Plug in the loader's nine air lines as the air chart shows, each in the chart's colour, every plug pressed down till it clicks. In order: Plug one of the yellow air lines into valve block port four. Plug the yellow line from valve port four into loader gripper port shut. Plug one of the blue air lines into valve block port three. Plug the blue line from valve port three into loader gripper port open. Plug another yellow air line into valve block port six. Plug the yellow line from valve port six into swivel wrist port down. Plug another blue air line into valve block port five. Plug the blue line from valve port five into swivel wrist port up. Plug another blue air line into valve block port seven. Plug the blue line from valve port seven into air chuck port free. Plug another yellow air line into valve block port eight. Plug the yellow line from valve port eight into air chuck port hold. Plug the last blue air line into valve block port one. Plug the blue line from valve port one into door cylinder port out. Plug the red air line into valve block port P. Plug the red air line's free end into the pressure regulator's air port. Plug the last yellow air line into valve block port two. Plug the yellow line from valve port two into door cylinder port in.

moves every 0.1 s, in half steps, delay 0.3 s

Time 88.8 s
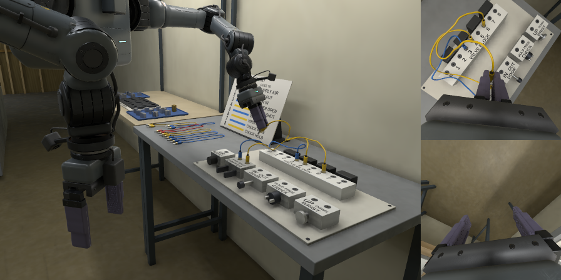C518 R453579365500600500522500597094e401476326 L546571495543586473446500416011e501484583

L545518401484492474500
L545520401486492474500
L543520402486492474500e527544415
L541522402486490474500e525538405
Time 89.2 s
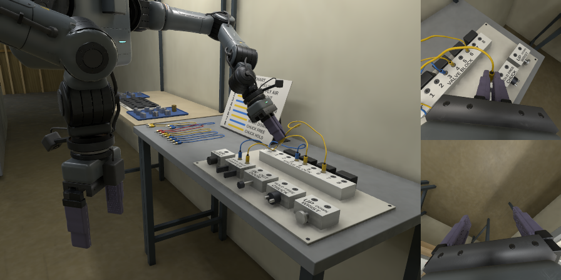C518 R453579365500600500522500597094e400477326 L557574473560572465450500413011e510492569

L539524402486488474500
L539526402488488474500
L537526407490488473500
L533534418490488475500
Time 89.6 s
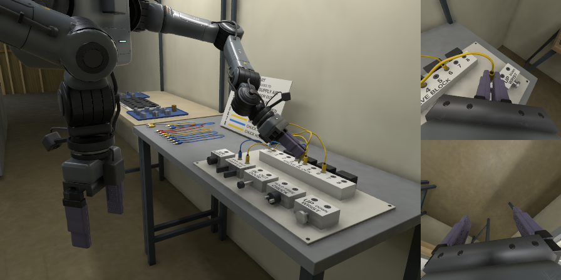C518 R453579365500600500522500597094e400477326 L566579451575556464457499410011e516501548

L527546431493490479500
L518550450495492485500
L509546470496496490500
L504530489
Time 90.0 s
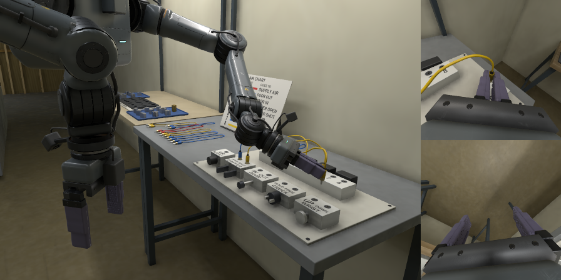C518 R453579365500600500522500597094e400477326 L574586433586539467465500406011e514511523

hold
hold
hold
hold
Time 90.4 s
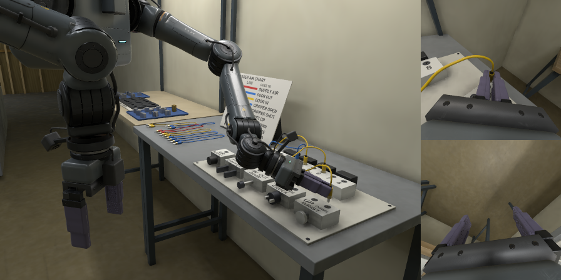C518 R453579365500600500522500597094e400477326 L575592429588535468466500406011e511516515

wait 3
L500508500
L500514500
L500516500500500498500
L500514500
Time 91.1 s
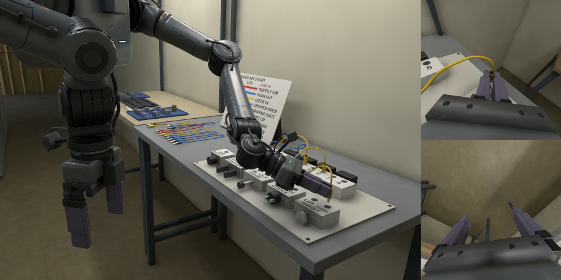C518 R453579365500600500522500597094e400477326 L575593429588535468466500406011e510517514

L500514500
L498516500
L496520501502500502500
L494526501503500504500
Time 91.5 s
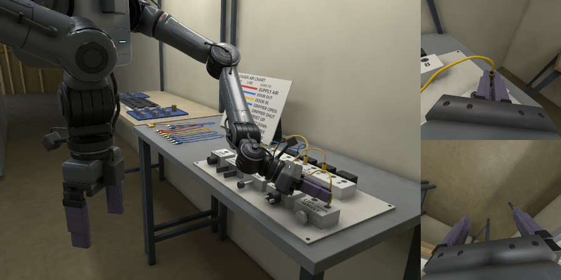C518 R453579365500600500522500597094e400477326 L575596429589534468466500406011e509519513

L494528501
L492532501503502506500
L490526502
hold
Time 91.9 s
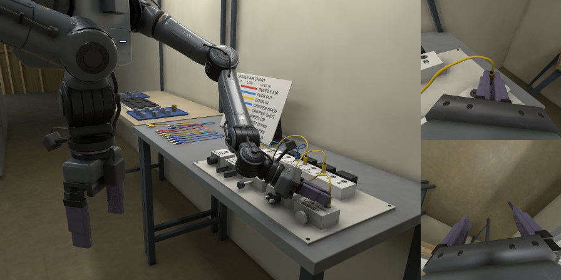C518 R453579365500600500522500597094e400477326 L575599429589534469467500406011e507521511

hold
L496514501503500504500
L498504500502500502511
L500502500500500502500
L500502500500500502500
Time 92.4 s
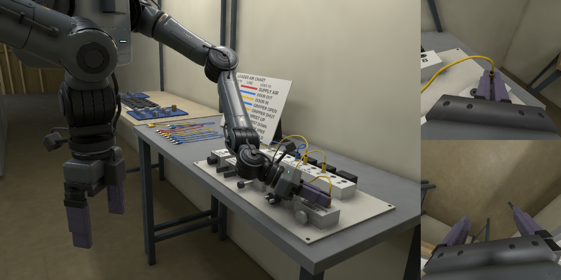C518 R453579365500600500522500597094e400477326 L575599429589533469467500406011e507521511

hold
hold
hold
L475490510
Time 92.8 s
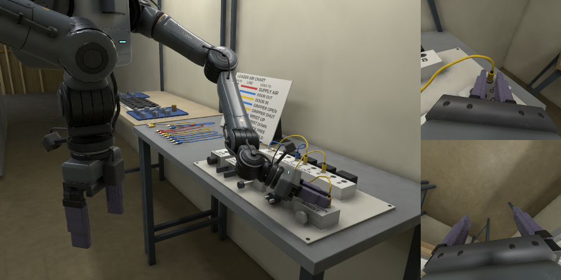C518 R453579365500600500522500597094e400477326 L575599429589533469467500406022e507521511

L453478520
L449462533503502504500
L454446540504504510500
L460434553504506513500
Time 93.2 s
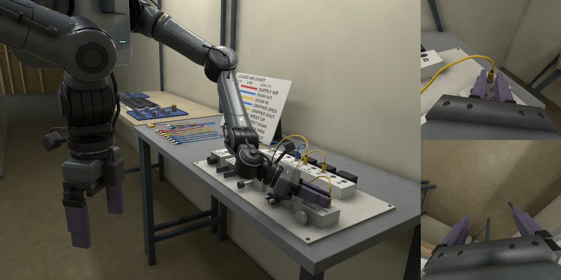C518 R453579365500600500522500597094e400477326 L571598430589533469467500406022e509518514

L462434565507508517500
L463448581509508521500
L462464591510506525500
L460480600510506527500e476482628
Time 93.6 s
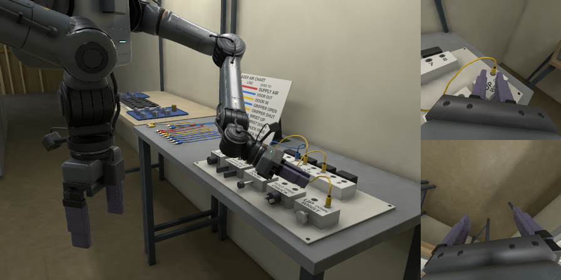C518 R453579365500600500522500597094e400477326 L561586440585541467464500407022e516506533

L460490604512506526500
L460494604512506526500
L459498606512504526500
L457498606513502528500
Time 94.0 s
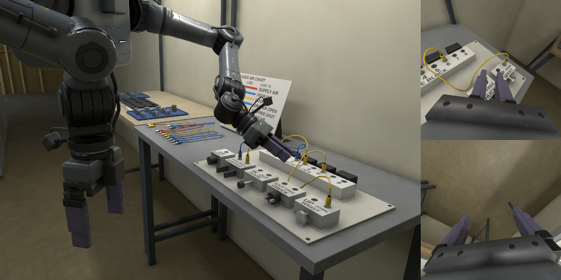C518 R453579365500600500522500597094e401476326 L552579461574559467459500409022e511502561

L455496607515498528500
L450496605515496528500e467464558
L448498604513494530500e466462552
L446500606515492530500e464468551
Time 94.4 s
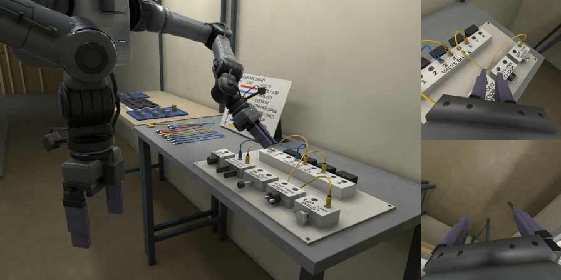C518 R453579365500600500522500597094e400476326 L542578483560575471456500410022e502497580

L444502604515490530500e461472547
L442506603513488530500
L440508601513484530500
L435512600511482531500
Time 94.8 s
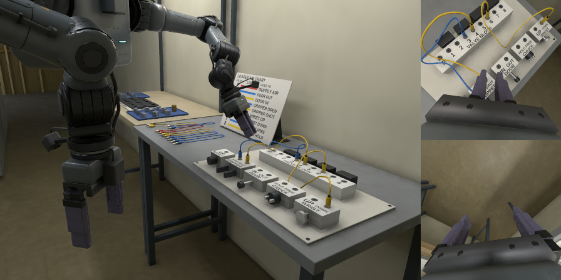C518 R453579365500600500522500597094e400477326 L531577506543588481460500408022e493490591

L435516598509480531500
L433520596509478531500
L432522594509478531500
L434524590507476531500
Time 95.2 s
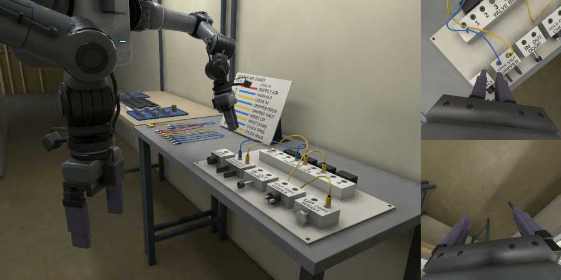C518 R453579365500600500522500597094e400477326 L517579527524597492471500404022e482487601

L435524586505476530500
L436522579503474528500
L436522577503474528500
L437522573500472526500
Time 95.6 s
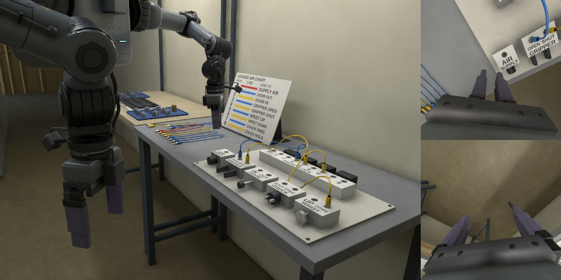C518 R453579365500600500522500597094e400477326 L502584547502600500489500401022e469486608

L440522569498472525500
L440522567498472525500
L440522565496470525500
L440522565494470523500
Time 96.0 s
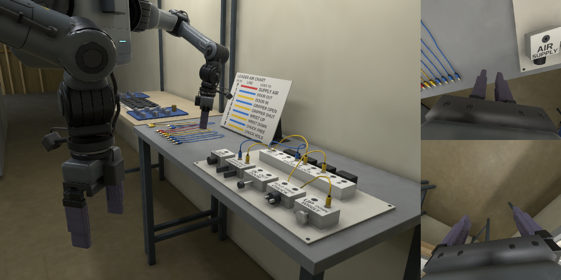C518 R453579365500600500522500597094e400477326 L488589563482598498510500400022e457484613

Re500500498 L442524566494472523500e465498508
L447532559493474521500
L452540550493474517500
L458542541494478513500
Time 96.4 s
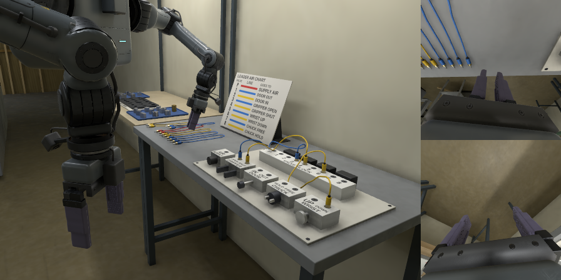C518 R453579365500600500522500597094e400477326 L474594578466593488531500405022e449483614

L471538531495484509500
L486522516499492504500
L497506505500498502500
L500500500
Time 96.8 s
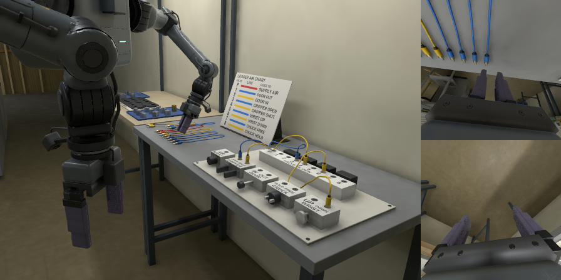C518 R453579365500600500522500597094e400477326 L464602588457587477548500412022e449484614

hold
hold
hold
hold
hold
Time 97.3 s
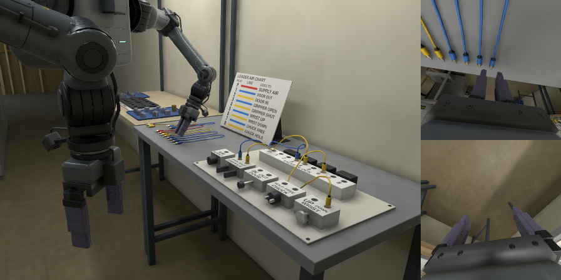C518 R453579365500600500522500597094e400477326 L463604589457587475550500413022e450484614

L500514500
L500526502
L502532500500498500500
L502530500
L500528502
L500526502
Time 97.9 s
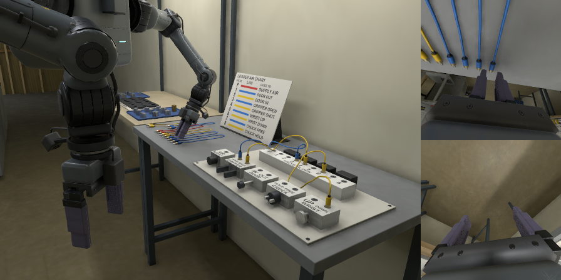C518 R453579365500600500522500597094e400477326 L464609590457587475550500414022e453486613

L500516500
hold
L502502500500500500478
hold
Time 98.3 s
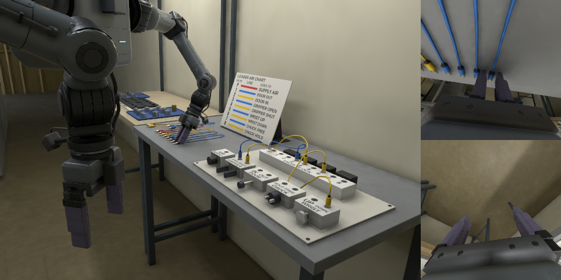C518 R453579365500600500522500597094e400477326 L464613590457587475550500414022e457488612

hold
hold
hold
hold
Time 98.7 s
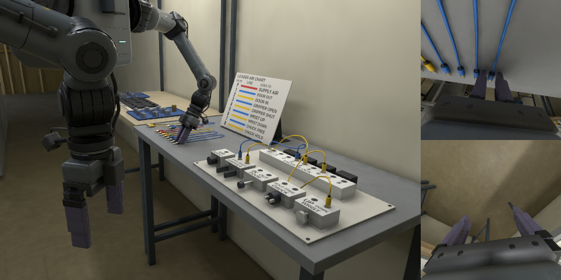C518 R453579365500600500522500597094e400477326 L464613590456586475550500414022e458488612

hold
hold
hold
L505476493502504498500
L514448484503510495500
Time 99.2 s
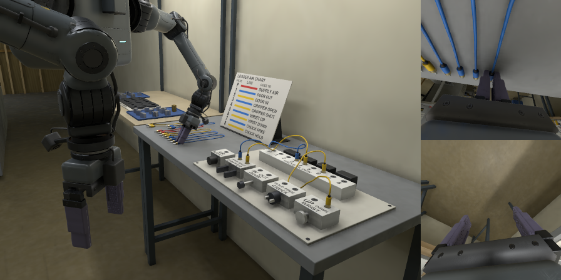C518 R453579365500600500522500597094e400477326 L464613590457586475550500414011e458488612

L522430474503514493500
L531426465503516491500
L541434451506522487500
L549444437508526485500
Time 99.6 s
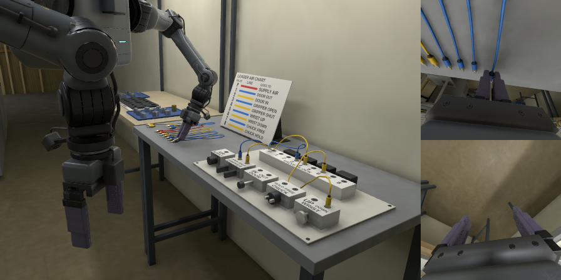C518 R453579365500600500522500597094e400477326 L467604586458588479545500411011e452484614

L555454428507528481500
L559462426505530479500
L561466425504528477500
L562466423504526475500
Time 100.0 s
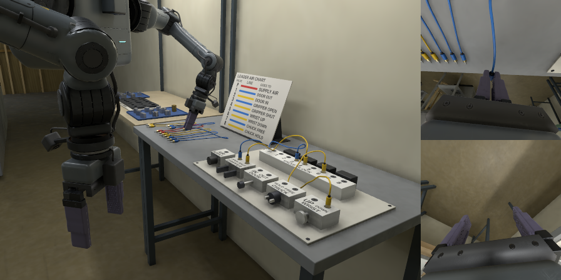C518 R453579365500600500522500597094e400477326 L477591574467594491528500404011e452483614

L564466421502522473500
L564466419502520473500
L566468418501516471500
L568470418501512469500e566502471
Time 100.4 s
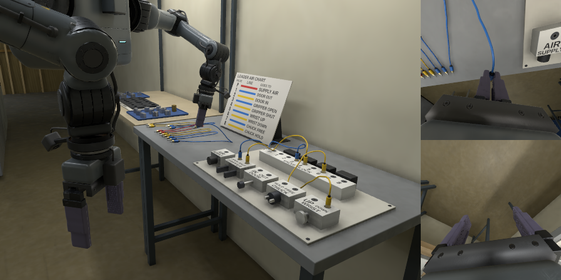C518 R453579365500600500522500597094e401476326 L491584557484599499508500400011e463485611

L568472420499510470500e567498465
L572474421499508468500
L577478423498502466500
L581482424498500466500
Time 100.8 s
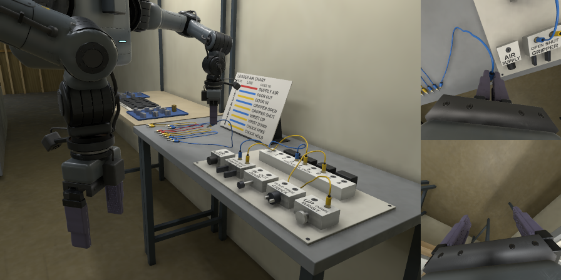C518 R453579365500600500522500597094e401476326 L506577539506600500498500400011e477486604

L583486428498496466500
L586488429498494464500
L589490435498492464500e562494431
L592494442500488465500e562488423
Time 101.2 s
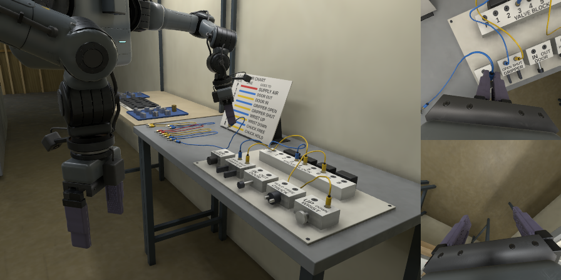C518 R453579365500600500522500597094e401476326 L524573523531595500498500400011e493488593

L597494452502484465500e558498422
L598498456503484467500e549510425
L597500462503482469500e542514424
L600502467503480469500
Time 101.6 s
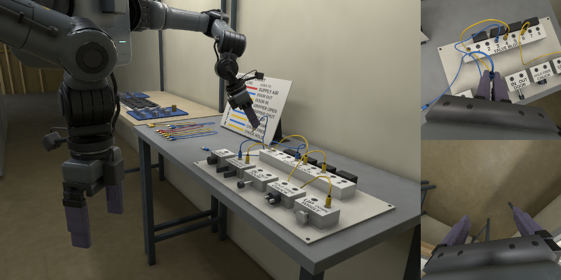C518 R453579365500600500522500597094e401476326 L544571510555584504507500400011e506487576

L600504469505480469500
L599504472507480468500
L597508472507480470500
L591518475508482472500
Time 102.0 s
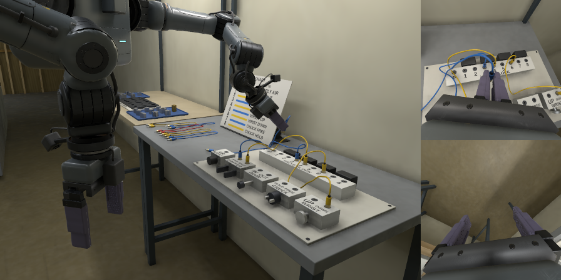C518 R453579365500600500522500597094e401476326 L566572502571568515521500402011e514491559

L566536483507486481500
L539556492504492489500
L518570499
L504572501502500498500
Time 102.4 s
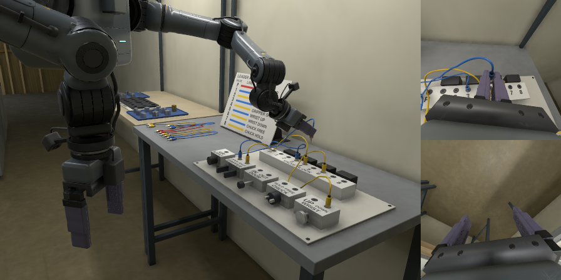C518 R453579365500600500522500597094e401476326 L585576496580553529534500406011e517498540

L493558497
L489540492
L493520495
L498508500
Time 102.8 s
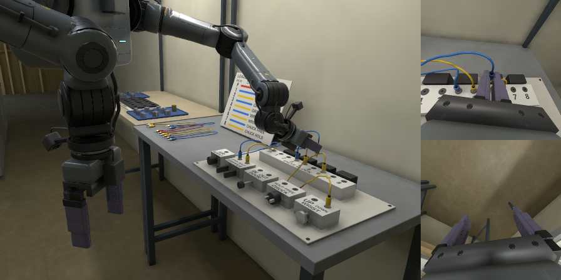C518 R453579365500600500522500597094e401476326 L587589495581549531535500406011e516504533

hold
hold
hold
hold
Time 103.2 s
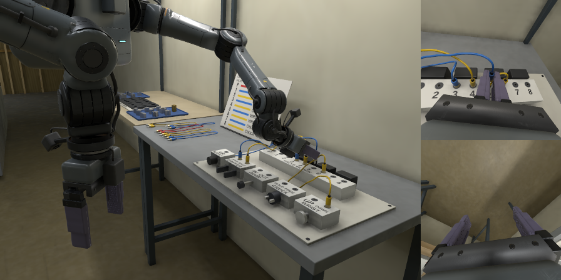C518 R453579365500600500522500597094e401476326 L586592494581550531535500406011e516506532

hold
hold
hold
L498506500500500498500
L498514500501500496500
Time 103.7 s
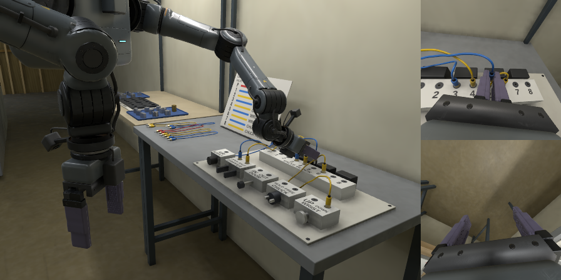C518 R453579365500600500522500597094e401476326 L586592494581550530535500406011e516506532

L498518498501500496500
L500516498
L500516502
L498516502
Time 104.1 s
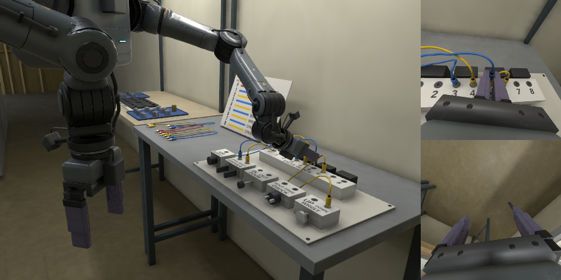C518 R453579365500600500522500597094e401476326 L586594494582548531535500406011e515508531

L496518501500500502500
L494524501501500504500
L492528501501500504500
L490530502499500506500
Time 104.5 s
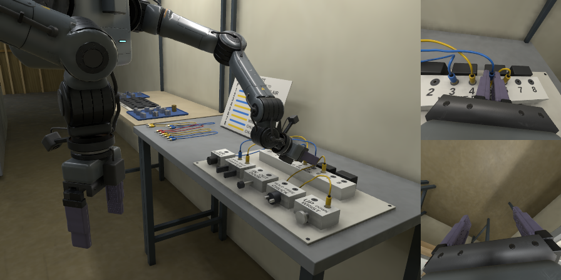C518 R453579365500600500522500597094e401476326 L586597494582547531535500406011e515509530

L490528502
hold
hold
L494512501501500504500
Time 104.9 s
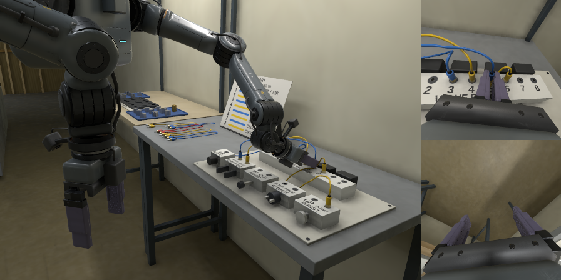C518 R454579365500600500522500597094e401476326 L586599494583547531535500406011e514510528

L498502500500500502511
L500500502500500500500
hold
hold
hold
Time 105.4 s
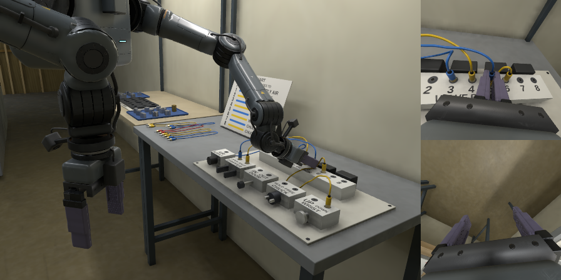C518 R453579365500600500522500597094e401476326 L586599494583546531535500406011e514511528

hold
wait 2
L476488492
L453472485498500502500
L445456497497506509500
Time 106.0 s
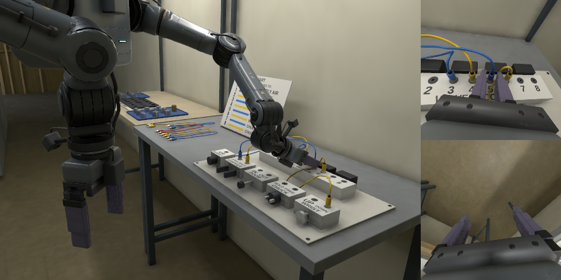C518 R453579365500600500522500597094e401476326 L586599494583547531535500406022e514510528

L450440514496514513500
L455430534495520517500
L455432546494524523500
L454448552496526527500
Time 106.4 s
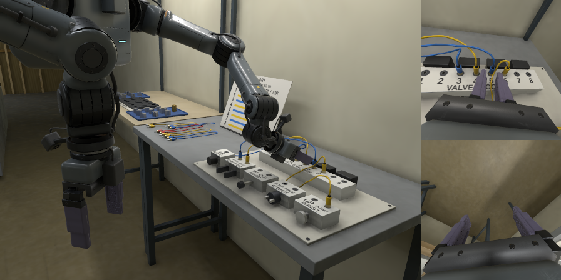C518 R453579365500600500522500597094e401476326 L576592493582551528532500405022e515507540

L454466554497524529500
L454482552497524531500e464436601
L456492552497524531500e457448596
L456496554499524531500
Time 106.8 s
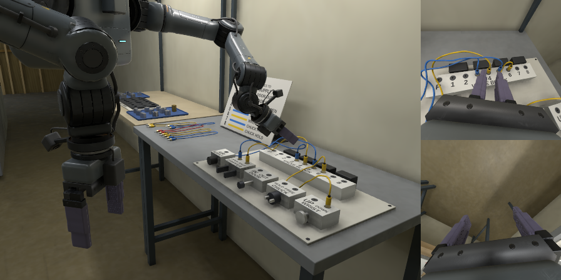C518 R453579365500600500522500597094e400476326 L566579503575565511515500401022e512490564

L456496552501524532500
L455498550501522532500
L455500550501520532500
L455504550505520532500
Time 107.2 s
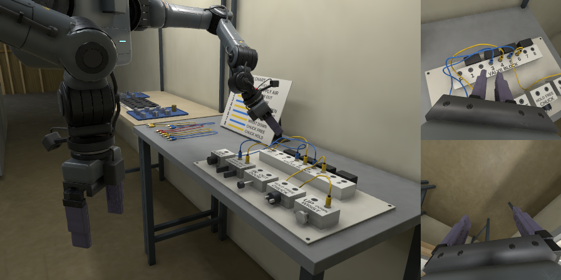C518 R453579365500600500522500597094e401476326 L556577515559581499497501400022e502482583

L455506548505518534500
L455512548507518533500
L455514548509516533500
L453518546510516535500
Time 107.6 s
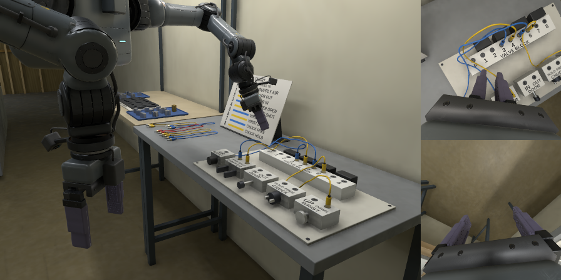C518 R453579365500600500522500597094e401476326 L546578525537593493481500402022e493479592

L453518544512516535500e507494493
L452520542513514532500e514490488
L454522540513514532500
L454524540514514534500
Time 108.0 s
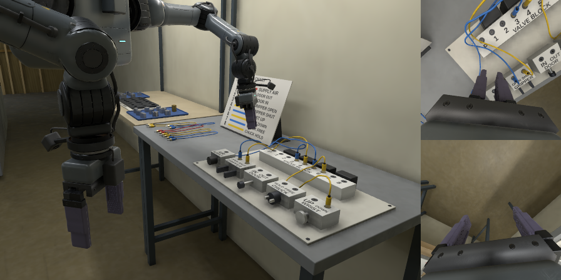C518 R453579365500600500522500597094e400476326 L536581536511599496468500405022e492479593

L452524538516512534500
L453530536515510532500
L455538534515510530500
L457552531517510528500
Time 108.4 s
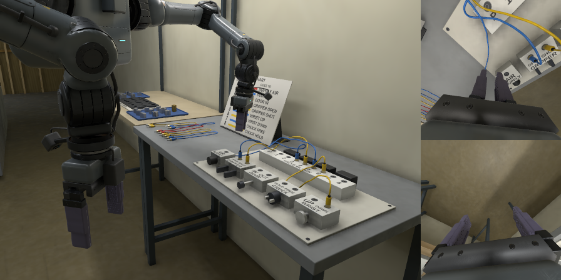C518 R453579365500600500522500597094e401475326 L525586544486599506458500409022e497479589

L460562529516510526500
L467560522512508522500
L475548518509504517500
L487528510506502509500
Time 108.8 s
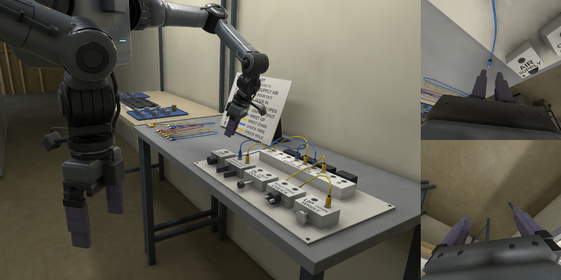C518 R453579365500600500522500597094e401475326 L515595552466592519452500413022e504485579

hold
L500500500
hold
hold
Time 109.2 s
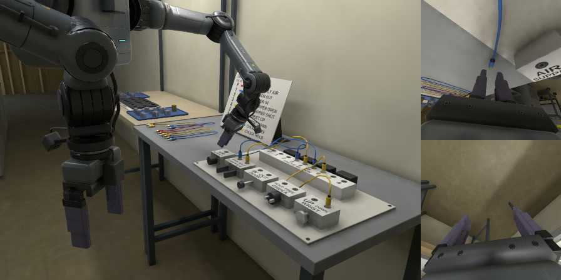C518 R453579365500600500522500597094e401475326 L511604555457586525449499414022e507490574

hold
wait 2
L500524502497500492500e500502502
L500546502494500489500e495512507
L498546502494500491500e491528510
